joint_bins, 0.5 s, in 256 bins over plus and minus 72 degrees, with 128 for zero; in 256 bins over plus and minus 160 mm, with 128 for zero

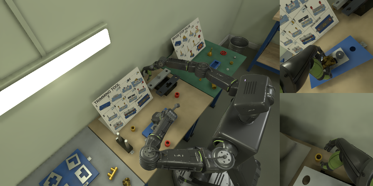R joints 82 21 -86 32 93 -43 23, 747 -200 70, 4 38 -93, 99 -13 -1, 46, tips 15 16 124, 24 77 125, 6 77 125, -10 40 66, -21 39 60. L joints 95 36 -106 121 56 -72 86, 430 85 57, -14 1 -99, -98 13 14, 22, tips 17 -21 107, 17 -70 108, 6 -45 63, -10 -43 56, -22 -42 51. Torso joints 442. Base. Camera 167 585 1143, 39 -47 -79, -81 -58 -6

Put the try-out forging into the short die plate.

128 128 128 128 128 128 128 122 128 128 128 128 128 128 128 128 128 128 128 128 128 128 128 128 129 128 128 128 128 128 18 128 128 128 128 128 128 128 128 128 128 128 128 128 128 128 128 128 128 128
